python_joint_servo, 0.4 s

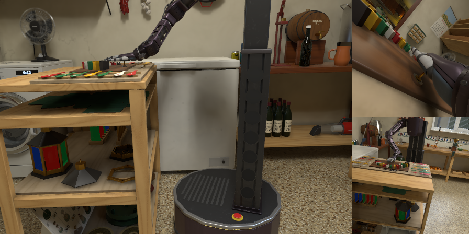R joints 58 17 -119 76 -21 -58 123, 549 -7 832, 47 8 -88, 87 15 47, 24, tips 47 87 63, 22 118 85, 3 129 85, -15 122 82, -34 103 71. Torso joints 781. Base. Camera -140 1135 944, 31 -91 -27, -95 -32 -2
arm.servo_j([1.019, 0.295, -2.069, 1.330, -0.364, -1.013, 2.149])
arm.gripper.move(0.024)
arm.move_thumb(0.047, 0.087, 0.063)
arm.move_index(0.022, 0.118, 0.085)
arm.move_middle(0.003, 0.129, 0.085)
arm.move_ring(-0.015, 0.122, 0.082)
arm.move_little(-0.034, 0.103, 0.071)
torso.move(0.781)
base.move(0.000, 0.000, 0.000)

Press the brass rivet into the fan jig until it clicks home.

arm.servo_j([1.007, 0.271, -2.098, 1.275, -0.383, -1.000, 2.196])
arm.move_thumb(0.047, 0.087, 0.062)
arm.move_index(0.023, 0.120, 0.081)
arm.move_middle(0.003, 0.129, 0.086)
arm.move_ring(-0.015, 0.121, 0.083)
arm.move_little(-0.033, 0.103, 0.071)
torso.move(0.780)
